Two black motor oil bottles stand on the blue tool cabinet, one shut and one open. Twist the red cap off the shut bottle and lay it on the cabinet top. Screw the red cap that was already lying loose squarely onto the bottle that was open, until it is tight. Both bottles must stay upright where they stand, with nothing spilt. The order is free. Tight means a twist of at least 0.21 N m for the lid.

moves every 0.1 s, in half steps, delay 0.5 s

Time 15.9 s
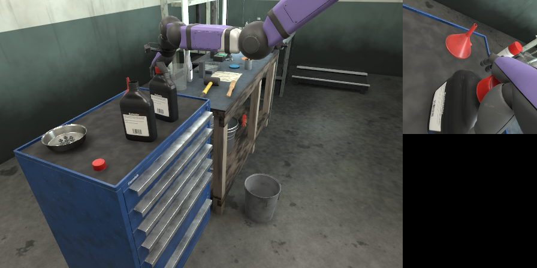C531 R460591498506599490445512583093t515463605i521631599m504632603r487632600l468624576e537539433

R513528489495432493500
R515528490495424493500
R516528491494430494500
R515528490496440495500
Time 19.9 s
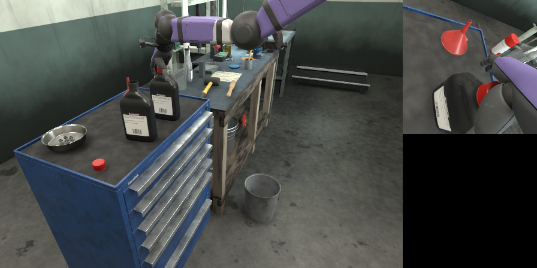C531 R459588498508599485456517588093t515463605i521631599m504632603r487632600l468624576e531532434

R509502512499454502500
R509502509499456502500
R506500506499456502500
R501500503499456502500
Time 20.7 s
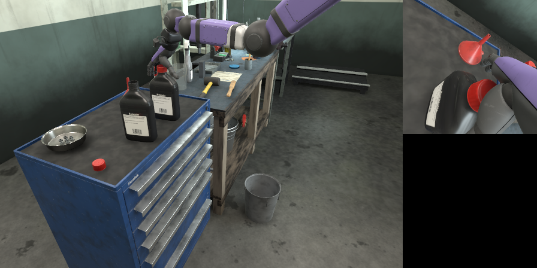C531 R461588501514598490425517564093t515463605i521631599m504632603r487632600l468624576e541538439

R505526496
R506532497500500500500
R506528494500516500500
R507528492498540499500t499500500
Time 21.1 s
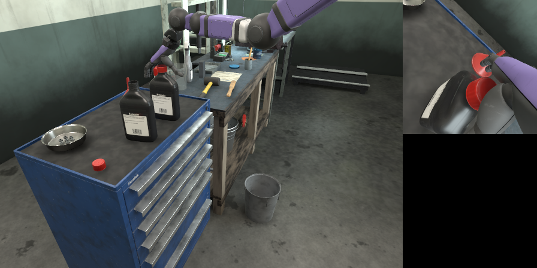C531 R462588502517598494409518538093t515463605i521631599m504632603r487632600l468624576e544535448

R508528489499556497500
R508528486499558497500
R509528484499558497500t501500500
R508526489500560496500
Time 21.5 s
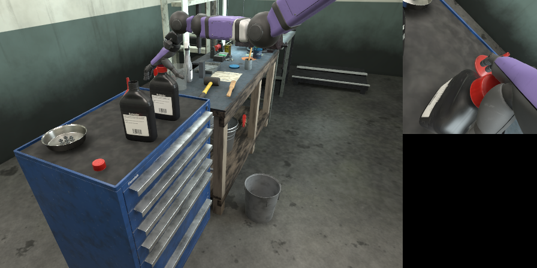C531 R461591502515599494409516539093t515463605i521631599m504632603r487632600l468624576e545536448

R508526486500564496500
R509524487501568494500t502500500
R509522487501568494500
R506504489501548494500
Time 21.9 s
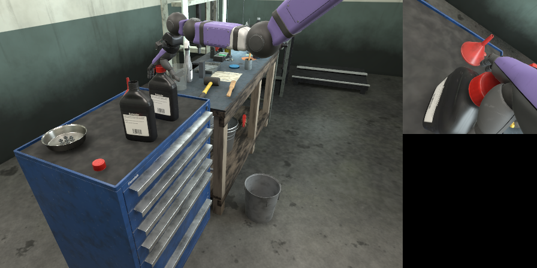C531 R461591501511599488428516567093t514463605i521631599m504632603r487632600l468624576e543540441

R503480495500522496500t502500500
R500474500
hold
Rt499500500
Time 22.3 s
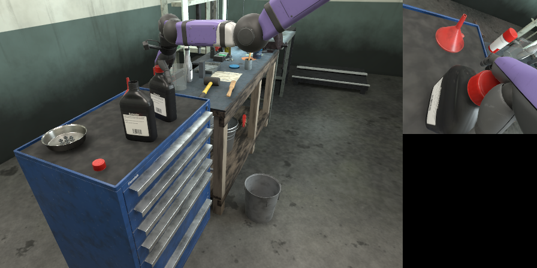C531 R461591500504598483466517592093t514463605i521631599m504632603r487632600l468624576e533534435

hold
R498500499
R491508500
R480520498
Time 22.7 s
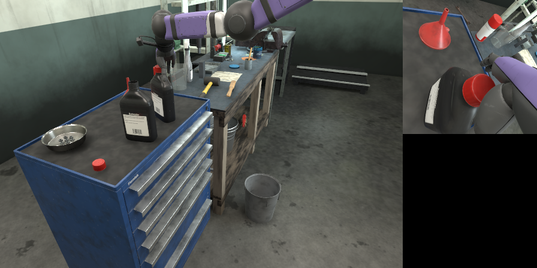C531 R461588500503598483480518596093t516463605i521631599m504632603r487632600l468624576e527526434

R486530497
R501538494
R513540493
R519546490t501500500
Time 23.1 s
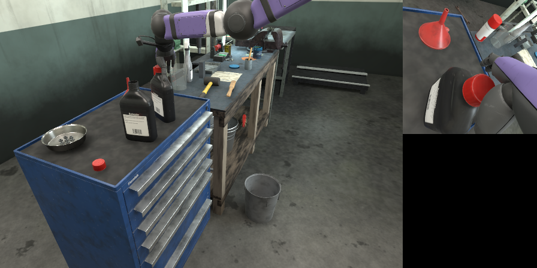C531 R460588500504598483480518596093t515463605i521631599m504632603r487632600l468624576e526525435

R523550487
R524554486
R526554487497500494500
hold
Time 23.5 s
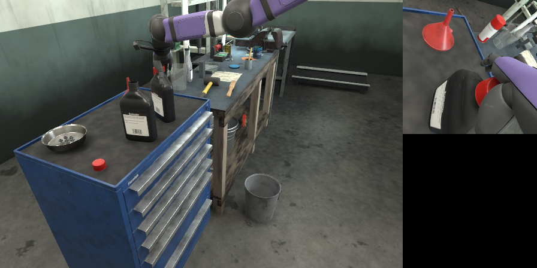C531 R458591500502599484480517597093t514463605i521631599m504632603r487632600l468624576e525524435

R526554485
hold
hold
R526556485494498494500
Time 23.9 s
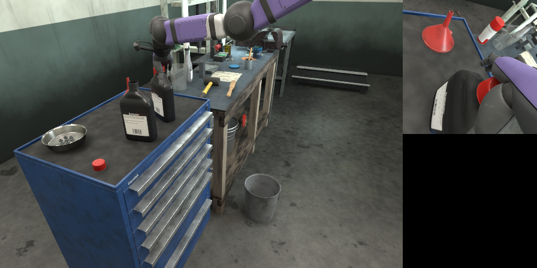C531 R457592500501599485480515597093t515463605i521631599m504632603r487632600l468624576e527527434

R529558484494496494500
R529560484495490493500
R530562482495482493500
R530564482495484493500
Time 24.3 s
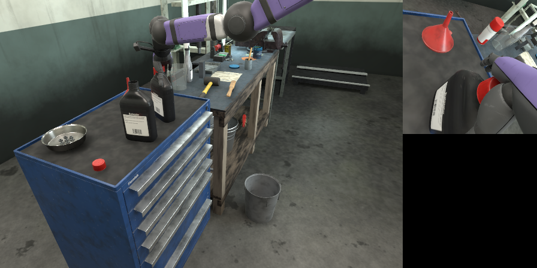C531 R457592500501599485480515597093t515463605i521631599m504632603r487632600l468624576e527527434

Rt498501501
hold
Rt497501501
Rt497501500
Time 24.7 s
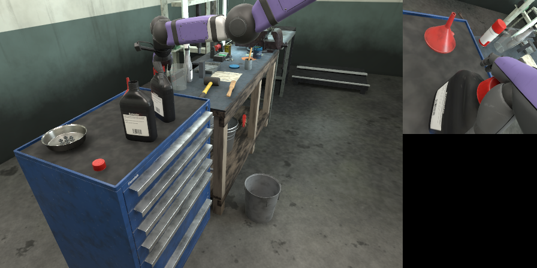C531 R457592500502599486475514596093t516463605i521631599m504632603r487632600l468624576e528528434

R530564482495486493500
R530564482495474493500
R532564483493466492500t497501500
R507506495500502500500
R506506497500516500500
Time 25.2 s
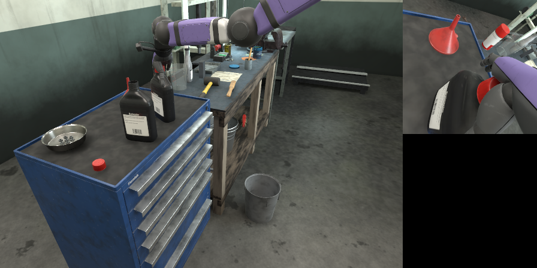C531 R457592500502599486471514595093t516463605i521631599m504632603r487632600l468624576e529530433

hold
Rt501500500
Rt502500500
hold
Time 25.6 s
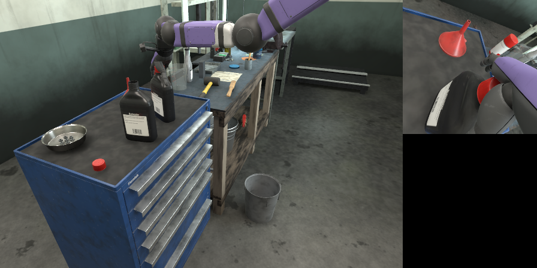C531 R458591500505599487457514589093t514463605i521631599m504632603r487632600l468624576e533534434

R505504498t502499500
R505490498
R504480497
R500482500
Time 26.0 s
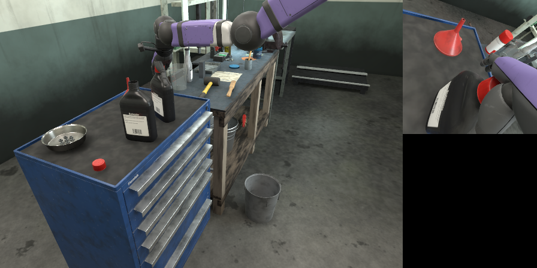C531 R458591500503599488464513592093t513464605i521631599m504632603r487632600l468624576e531532433

R500494500
hold
hold
R500508504496500498500
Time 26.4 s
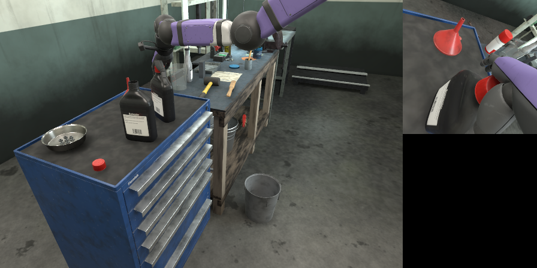C531 R458589499504599487464513592093t515463605i521631599m504632603r487632600l468624576e531532433

R502518505494500494500
R506530501
R510540494
R515544490
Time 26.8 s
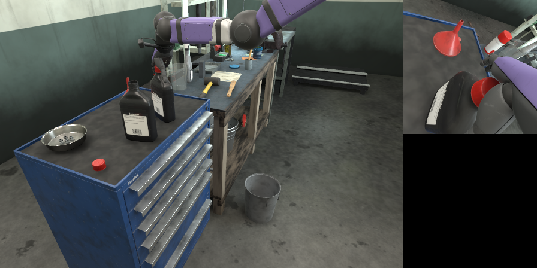C531 R458588499504599487464514592093t515463605i521631599m504632603r487632600l468624576e530532433

R520550488
R523556487496498495500t499501500
R524558486495494493500
R526560485495488493500
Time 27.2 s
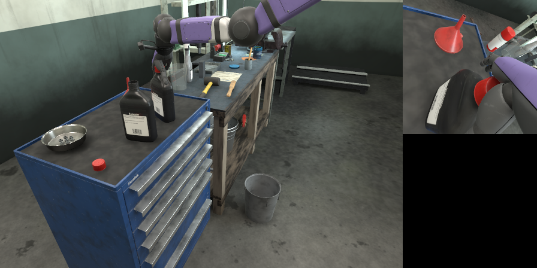C531 R458591500506599484464517592093t515463605i521631599m504632603r487632600l468624576e530530435

R526560485495482493500t499501500
R528560486495478493500
R528560486495474493500
R528562486493468492500t498501500
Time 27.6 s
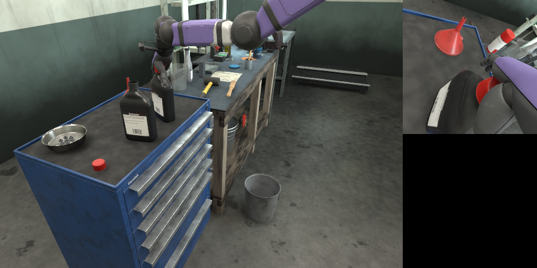C531 R458592500503599486463514592093t516463605i521631599m504632603r487632600l468624576e532532434

R527562488493466492500
R527562488495466493500
R527562488493466492500
R526560489493466492500
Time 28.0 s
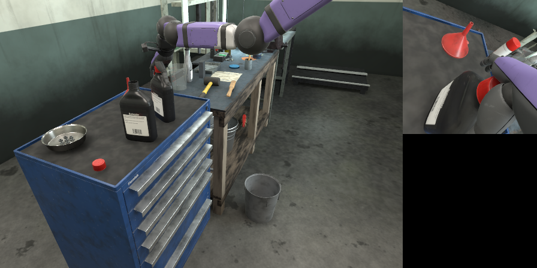C531 R458592500505599488451513586093t516463605i521631599m504632603r487632600l468624576e535536434

R526560489493468492500
R526560487492480493500
hold
hold
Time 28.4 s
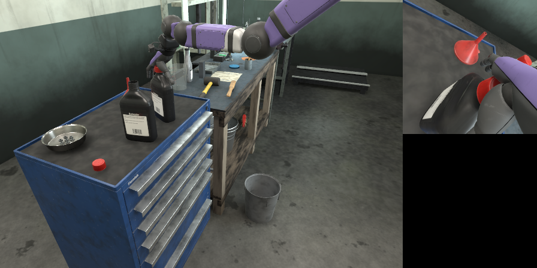C531 R458592500509599491432513572093t515463605i521631599m504632603r487632600l468624576e540539436

hold
R524556490493480492500
R523554492493460492500
R523550492493452492500t500501500
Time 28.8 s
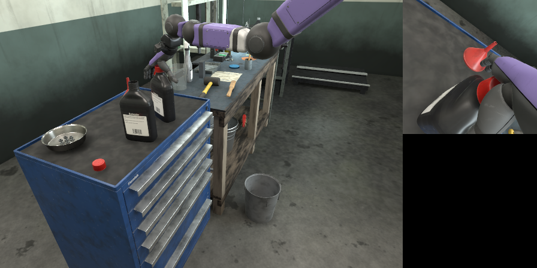C531 R459591500511599493421513559093t515463605i521631599m504632603r487632600l468624576e543540440

R521548491493450492500
R519546490492446493500
R518542492494444494500
R517540489494450494500
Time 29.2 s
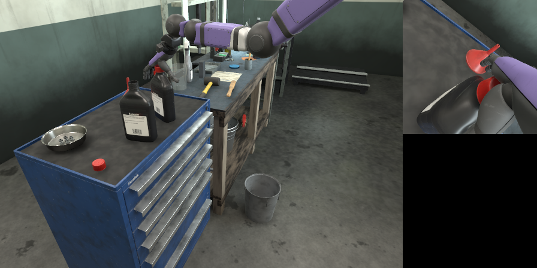C531 R459591500512599494415513552093t515463605i521631599m504632603r487632600l468624576e544540441

R516538491495460493500
R516536491495464493500t499502501
R515520490495472493500
R508490493494484494500
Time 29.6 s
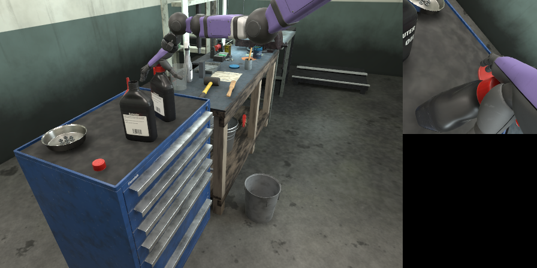C531 R459591501514599500403514518093t515463605i521631599m504632603r487632600l468624576e544532451

R503472495
R497476501
Rt501499499
Rt501498499
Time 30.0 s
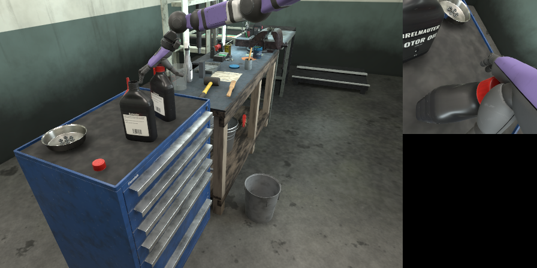C531 R459591502515599504402515489093t515463605i521631599m504632603r487632600l468624576e540519460

hold
R500500500500508500500
R498502499500526500500
R499508497501540498500
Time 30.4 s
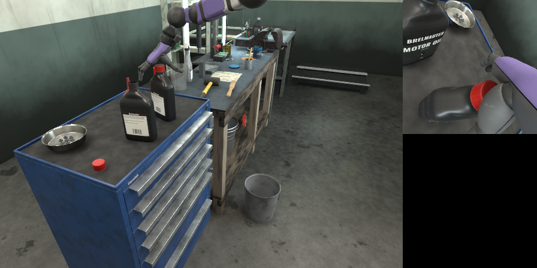C531 R459588502517599502403517485093t514465606i521631599m504632603r487632600l468624576e537509463

R497506496501544498500
R496504498500546500500
R497504501500552500500
R498504499502556501500
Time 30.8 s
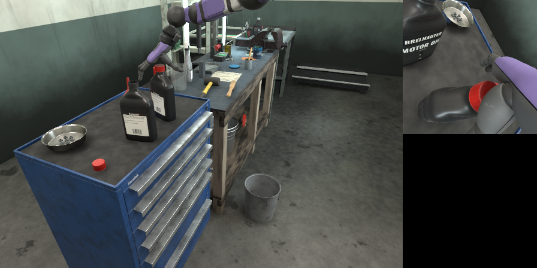C531 R459587502517599502402517489093t515463605i521631599m504632603r487632600l468624576e538510463

R496500498502558501500
R499502497501556498500
R498500499501552498500
R498500499503550499500
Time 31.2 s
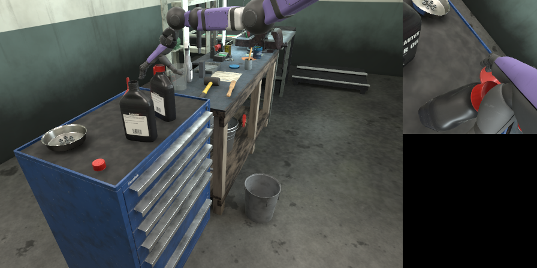C531 R459588501517598495405518527093t515463605i521631599m504632603r487632600l468624576e542529452

R500502500503552499500
R498502499501560498500
R500502500502568496500
R503516499502552496500
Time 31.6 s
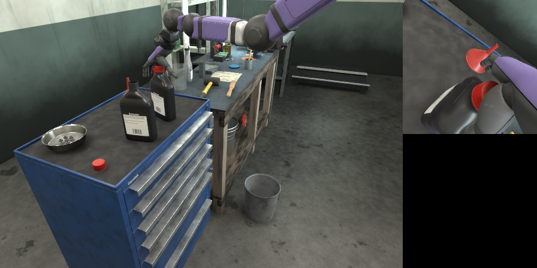C531 R458588501514598489421518559093t515463605i521631599m504632603r487632600l468624576e541536444

R510544494502524496500
R515550494502486496500
R511536492499450497500
R515536490496434495500
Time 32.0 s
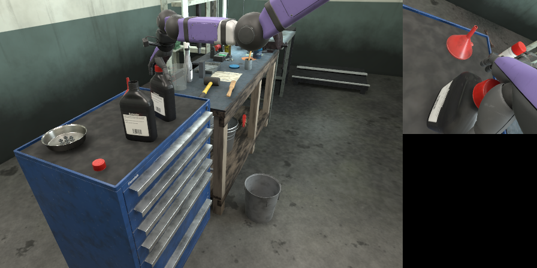C531 R458588500507598484452518586093t515463605i521631599m504632603r487632600l468624576e534533437

R515536490494432494500
R515534490495434493500
R517534489495436493500
R515534490492438493500
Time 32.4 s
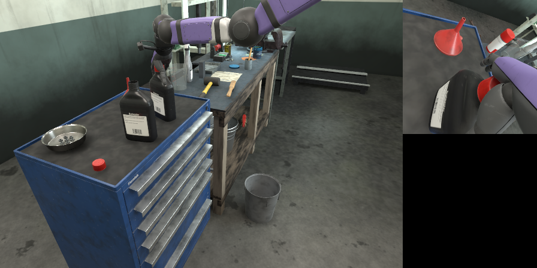C531 R457591501505599486459515590093t515463605i521631599m504632603r487632600l468624576e530530435

R516534491493434492500
R516534491493426492500t500500499
R517534489493430492500
R519532490493444492500
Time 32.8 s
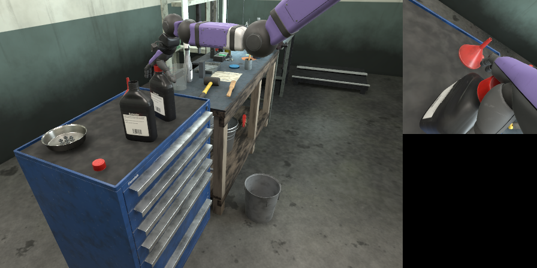C531 R458591501511599493423513562093t515463605i521631599m504632603r487632600l468624576e541539439

R518532487493454492500
R519530490494460490500
R514510492496472491500
R508484493
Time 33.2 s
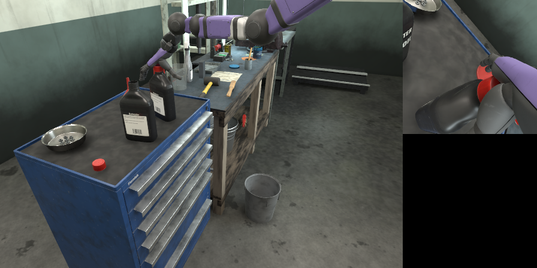C531 R458591501514599500403514519093t516463605i521631599m504632603r487632600l468624576e543533450

R505478496
R500482500
R501494498t500499499
hold
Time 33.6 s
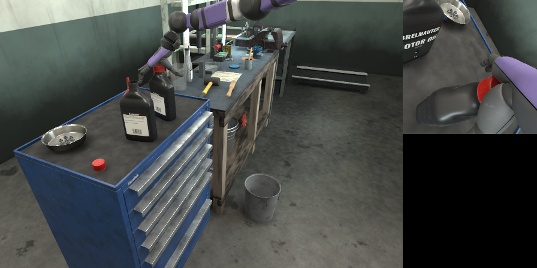C531 R458591502514599503402515488093t515463605i521631599m504632603r487632600l468624576e540517460

hold
hold
hold
R499502502500518500500
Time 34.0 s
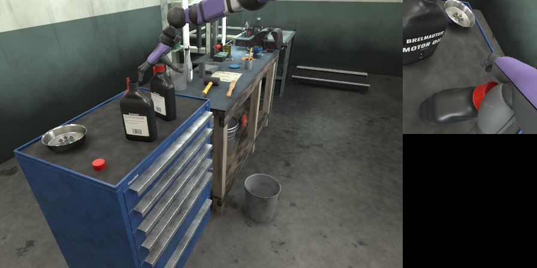C531 R459588501517599503403517485093t514464605i521631599m504632603r487632600l468624576e538511463

R496502503500538500500
R498504499500546500500t501500500
R497500501500546500500
R499502502500550500500
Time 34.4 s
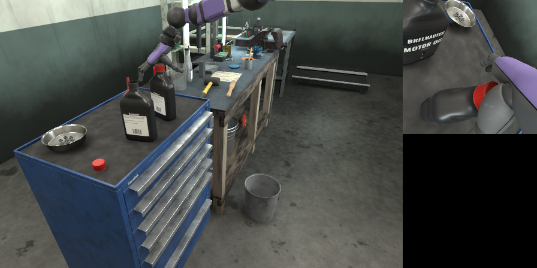C531 R459588501517598503403518485093t514463605i521631599m504632603r487632600l468624576e537510463

R497502501500556500500
R496500498503560499500
R496500498503558499500
R499502497501552498500
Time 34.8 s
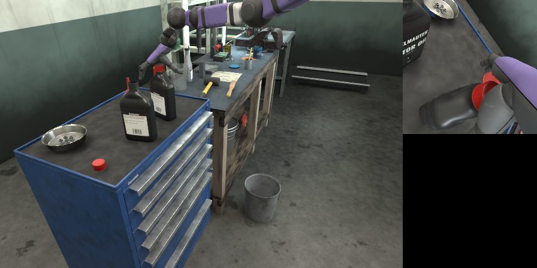C531 R459588501517598498402517511093t515463605i521631599m504632603r487632600l468624576e540522458

R500500500501550498500
R498502499503550499500
R498502499503558499500
R500500500502566496500
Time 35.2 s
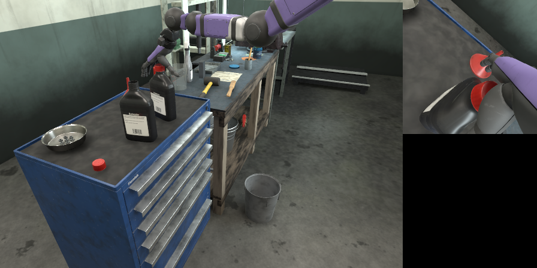C531 R458588501515598491415517550093t515463605i521631599m504632603r487632600l468624576e542533448

R501510498502558496500
R507536495502530496500
R512548495501494498500
R509534496501458498500
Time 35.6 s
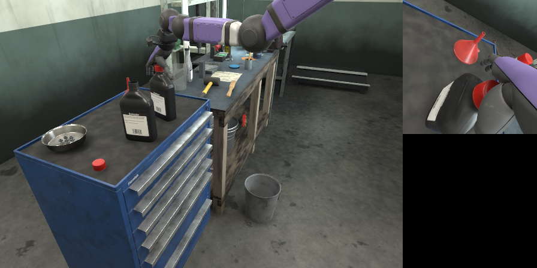C531 R458588501510598486440517578093t515463605i521631599m504632603r487632600l468624576e537535439

R515536490497436496500
R516536488496432495500
R517536489495434493500
R516534491493436492500
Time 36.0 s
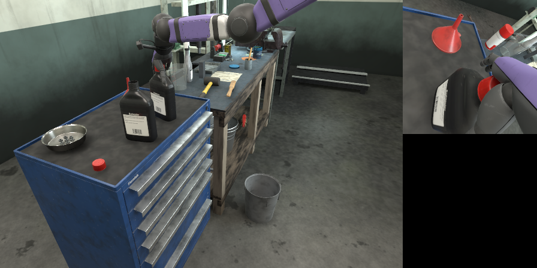C531 R457591501505599484467517593093t515463605i521631599m504632603r487632600l468624576e529528435

R516534491493436492500t499500500
R516534491493434492500
R516534488493428492500
R517534489493430492500
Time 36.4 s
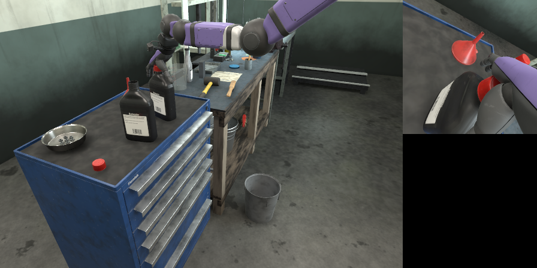C531 R458591501509599491432513572093t515463605i521631599m504632603r487632600l468624576e538537437

R520534488493444492500
R518532487493454492500
R517532489494458490500
R516520491496468491500
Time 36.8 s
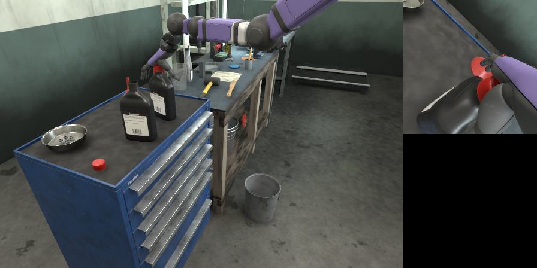C531 R458591502513599498407513534093t515463605i521631599m504632603r487632600l468624576e544536446

R514494492496484491500
R507480495498502492500
R498480499498520495500
R498492499499534497500
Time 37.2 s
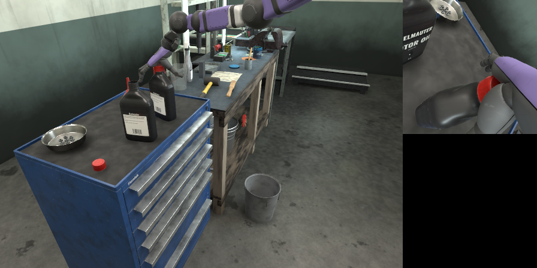C531 R458591502513599503401514493093t515463605i521631599m504632603r487632600l468624576e540518460

R499498497499540497500
R499500497501546498500
R496500500501558498500
R498502499500566500500
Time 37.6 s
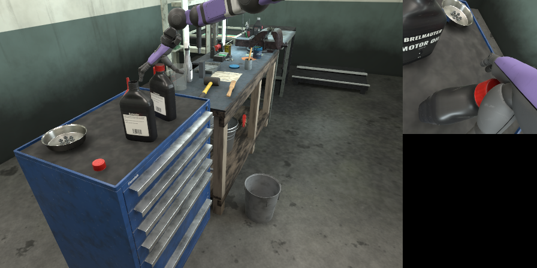C531 R459588502516599502402516490093t514463605i521631599m504632603r487632600l468624576e538513462

R496500498502562501500
R500502500503554499500
R498500499501548498500
R498500499501548498500t501500500
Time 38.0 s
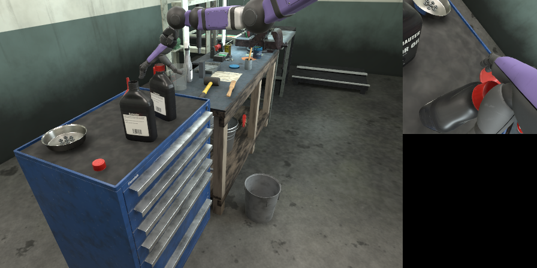C531 R459588501517598496404518521093t514463605i521631599m504632603r487632600l468624576e541525455

R498502499503552499500
R500502500504554497500
R499500502502562496500
R499498502502572496500
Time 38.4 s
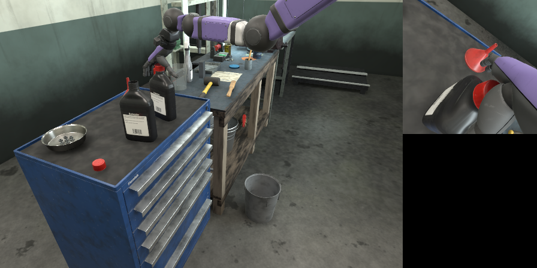C531 R458588501513598489422517560093t514463605i521631599m504632603r487632600l468624576e541536444

R503508499502564496500
R509534496502536496500
R511546497501498498500
R507536495501458498500
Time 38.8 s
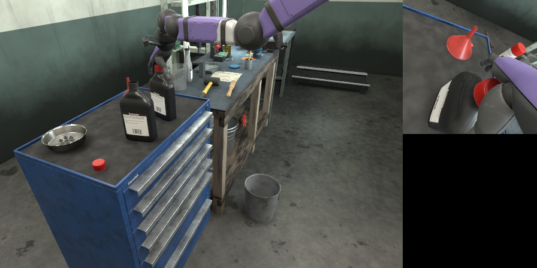C531 R458588501508598484451518585093t515463605i521631599m504632603r487632600l468624576e534533437

R512536491497432496500
R516536488496424495500
R517536489494426494500
R517536489493430492500
